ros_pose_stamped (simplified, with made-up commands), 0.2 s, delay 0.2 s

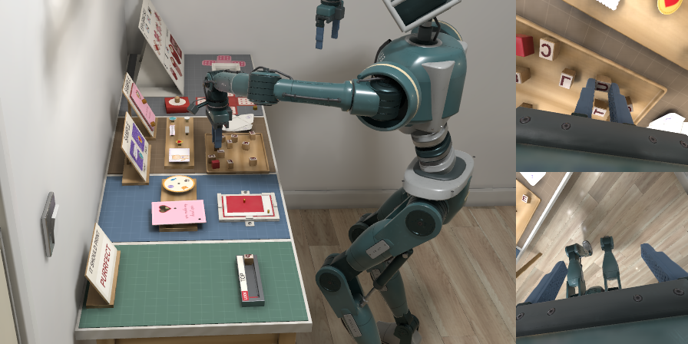R 382 -153 304, 0 0 -100, 0 -100 0, 110. L 573 205 32, 0 0 -100, 73 -68 0, 21. Base. Camera -454 1845 1069, 41 -76 -51, -87 -49 4
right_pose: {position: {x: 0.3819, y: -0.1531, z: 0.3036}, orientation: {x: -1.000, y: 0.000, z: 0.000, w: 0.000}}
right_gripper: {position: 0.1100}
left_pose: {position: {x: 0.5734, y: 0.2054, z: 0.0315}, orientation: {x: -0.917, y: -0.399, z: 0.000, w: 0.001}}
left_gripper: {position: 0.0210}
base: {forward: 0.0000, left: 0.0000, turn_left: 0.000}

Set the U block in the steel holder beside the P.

left_pose: {position: {x: 0.5511, y: 0.2321, z: 0.0799}, orientation: {x: -0.936, y: -0.352, z: -0.001, w: 0.001}}
left_gripper: {position: 0.0110}
base: {forward: 0.0001, left: -0.0001, turn_left: 0.000}
